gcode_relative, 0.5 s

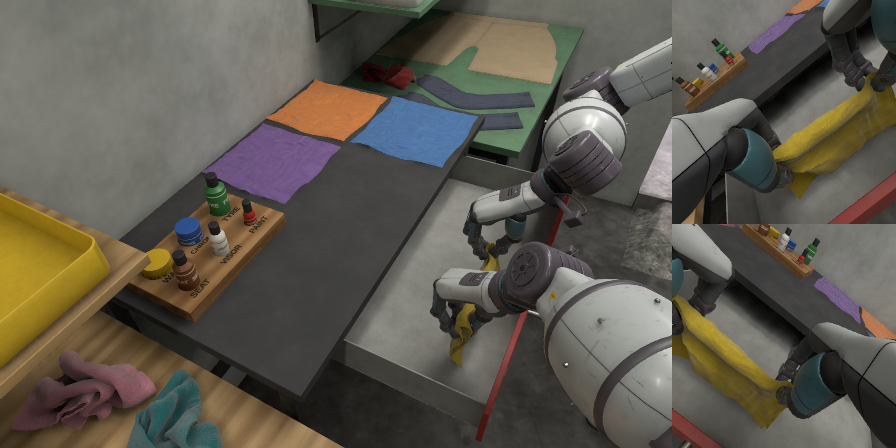R 469 161 835, 0 0 -100, 99 15 0, 0, tips 21 52 150, 30 69 153, 6 68 152. L 463 344 820, 0 1 -100, -99 15 0, 0, tips 20 -45 154, 26 -63 155, 6 -59 154. Base. Camera 352 871 1560, 41 -61 -68, -86 -50 -7

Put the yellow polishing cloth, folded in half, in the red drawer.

T1 G91 G1 X11.5 Y0.1 Z-4.8
T2 G91 G1 X9.4 Y-0.4 Z-3.6
